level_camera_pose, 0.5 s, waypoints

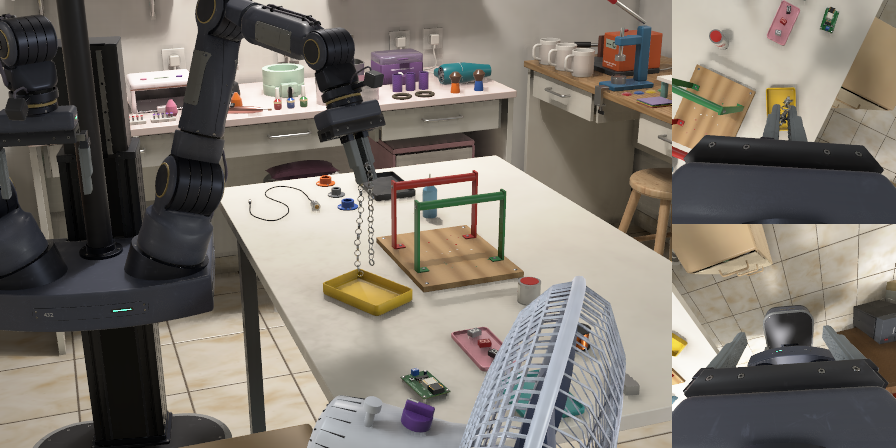R -453 448 1375, 0 100 0, -99 0 -11, 110. L 36 496 1542, 25 91 -34, -80 0 -61, 10. Camera 1525, -1 35 94, 100 3 0
R387612594500600500401500489110 L509624636525591466420500439010

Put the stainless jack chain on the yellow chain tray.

L509656636525591466420500440000
